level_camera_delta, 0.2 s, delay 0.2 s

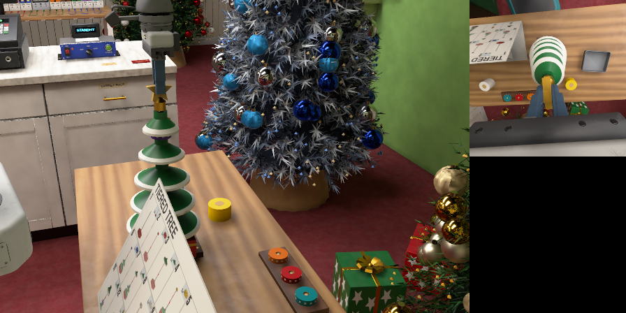R -160 293 1003, -1 100 -3, -32 3 95, 12. Camera 1429, 0 41 91, 100 0 0

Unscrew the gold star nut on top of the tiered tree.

R492496490502500497488
